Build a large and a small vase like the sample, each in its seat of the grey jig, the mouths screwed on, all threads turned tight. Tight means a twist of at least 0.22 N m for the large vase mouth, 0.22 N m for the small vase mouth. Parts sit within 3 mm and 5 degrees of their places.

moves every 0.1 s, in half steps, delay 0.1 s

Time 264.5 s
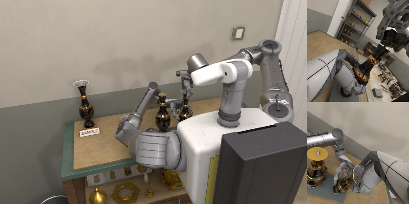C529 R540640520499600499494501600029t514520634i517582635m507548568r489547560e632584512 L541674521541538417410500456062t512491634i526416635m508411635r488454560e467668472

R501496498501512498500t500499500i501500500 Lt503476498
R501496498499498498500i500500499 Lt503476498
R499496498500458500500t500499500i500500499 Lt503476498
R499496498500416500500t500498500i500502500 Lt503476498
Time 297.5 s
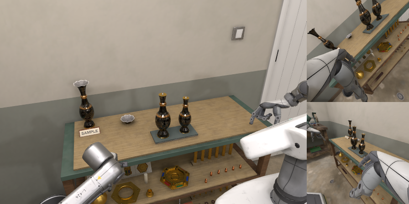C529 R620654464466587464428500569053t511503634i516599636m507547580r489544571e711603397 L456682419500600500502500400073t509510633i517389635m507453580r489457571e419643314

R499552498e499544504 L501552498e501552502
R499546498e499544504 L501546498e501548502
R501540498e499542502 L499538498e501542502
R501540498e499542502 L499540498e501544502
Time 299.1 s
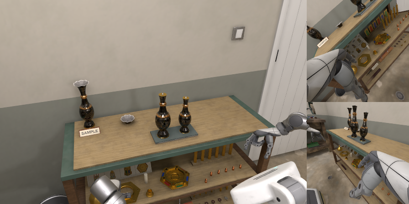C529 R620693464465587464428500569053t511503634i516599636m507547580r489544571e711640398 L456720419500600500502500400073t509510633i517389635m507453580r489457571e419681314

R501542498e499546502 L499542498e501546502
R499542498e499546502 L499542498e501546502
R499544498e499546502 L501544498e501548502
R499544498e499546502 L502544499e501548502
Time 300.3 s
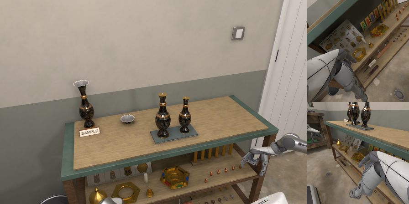C529 R620722464466587464428500569053t511503634i516599636m507547580r489544571e711669398 L456749419500600500502500400073t509510633i517389635m507453580r489457571e419710314

R499542498e499546502 L499542498e501546502
R499544498e501546502 L499544498e501546502
R501540498e501542502 L501540498e501544502
R501538498e499538502 L501538498e501540502
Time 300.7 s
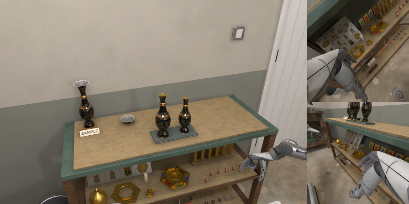C529 R620731464466587464428500569053t511503634i516599636m507547580r489544571e711679398 L456759419500600500502500400073t509510633i517389635m507453580r489457571e419720314

R499538498e499540502 L500538500e501540502
R500536500e499540502 L500536500e499540502
R502532499e499542502 L499532498e499538502
R499524498e500538500 L499524498e499532502
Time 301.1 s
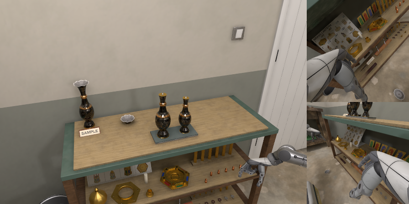C529 R620740464466587464428500569053t511503634i516599636m507547580r489544571e711690398 L456768419500600500502500400073t509510633i517389635m507453580r489457571e419730314

R499518498e501526502 L500518500e499524502
R500512500e499514502 L500512500e501514502
R502506499e499506502 Le501508502
hold
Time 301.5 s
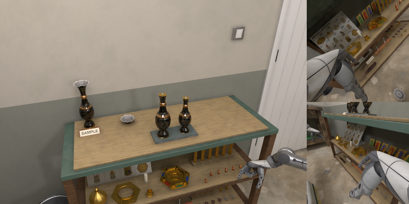C529 R620743464466587464428500569053t511503634i516599636m507547580r489544571e711693398 L456771419500600500502500400073t509510633i517389635m507453580r489457571e419733314

hold
hold
L505524495
R499500498 L512550490
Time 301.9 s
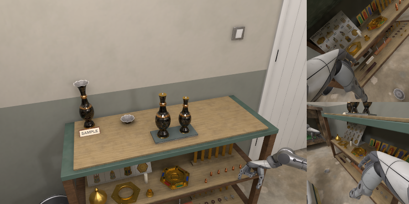C529 R620743464465587464428500569053t511503634i516599636m507547580r489544571e711693398 L456771419500600500502500400073t509510633i517389635m507453580r489457571e419733314

L515574488
L519590486t500497501i499502501
L523600485t501493501i499506501
L522602483t502490501i500509501
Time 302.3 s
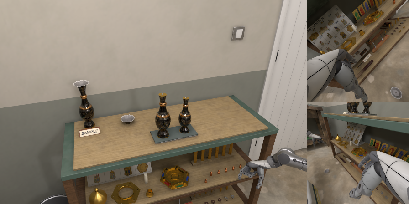C529 R620743464465587464428500569053t511503634i516599636m507547580r489544571e711693398 L460788417500600500502500400071t509509634i516390635m507453580r489457571e421744312

L522602483t501491500i500505500
L522604483t500498500i500504500
L522604483t500498500i500503500
L522602483t500496500i500505501m500500499
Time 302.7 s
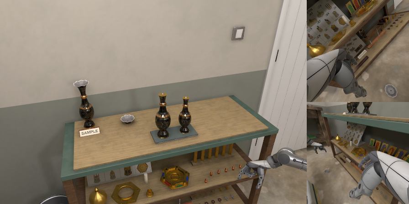C529 R620743464465587464428500569053t511503634i516599636m507547580r489544571e711693398 L464811414500600500502500400058t510500634i516398636m507453580r489457571e427762308

L521602486t500501500i500500499m499500500
L521604486t500500499i500500499m499500500
L522604483t500494500i501507500m500500499r500500499
L522602483t500501499i500500501m501500500r500500501
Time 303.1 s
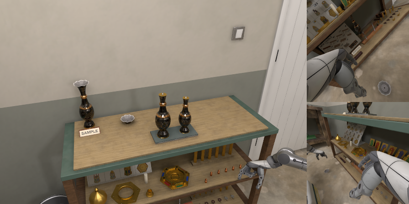C529 R620743464465587464428500569053t511503634i516599636m507547580r489544571e711693398 L469834410500600500502500400055t511498634i516401635m506453580r489457571e436778304

L522602483t500498500i500501500
L521602486t500503500i500496500m500500501r500500501
L516596489502500499500
L510592491i500498500
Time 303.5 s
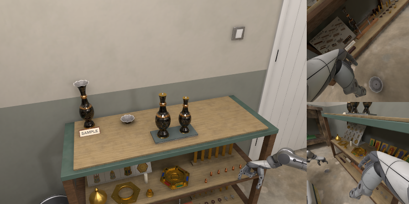C529 R620743464465587464428500569053t511503634i516599636m507547580r489544571e711693398 L474856407500600500502500400054t511497634i517401636m507453580r489457572e447791300

L503586495
L501580498
L500566500
L500548500
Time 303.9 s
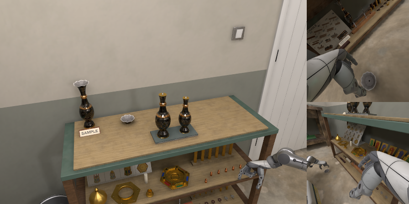C529 R620743464465587464428500569053t511503634i516599636m507547580r489544571e711693398 L475875407500600500501500400055t511498634i517400636m507453580r489457572e456799299

L500524500
L500506500
hold
hold
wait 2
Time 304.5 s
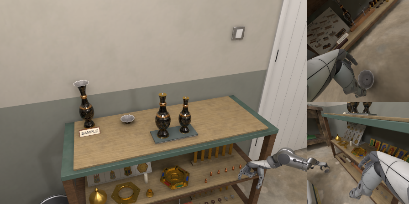C529 R620743464465587464428500569053t511503634i516599636m507547580r489544571e711693398 L475879407500600500502500400055t511498634i517400636m507453580r489457572e460801300

hold
L501500502
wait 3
L498520501
L498542501
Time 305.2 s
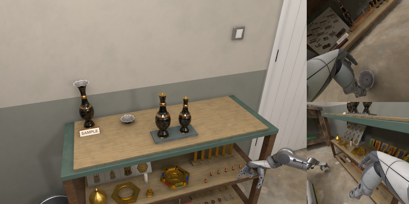C529 R620743464465587464428500569053t511503634i516599636m507547580r489544571e711693398 L475880407500600500502500400055t511498634i517400636m507453580r489457572e460802300

L500552500
L500552500
L499542498
L502528499t500499500i500501500
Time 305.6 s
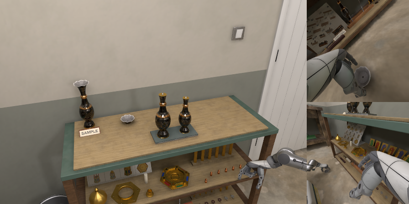C529 R620743464465587464428500569053t511503634i516599636m507547580r489544571e711693398 L474890407500600500501500400055t511498634i517400636m507453580r489457572e464805302

L500516500t501496500i500504500
hold
Lt501496500i500504500
Lt501496500i500504500
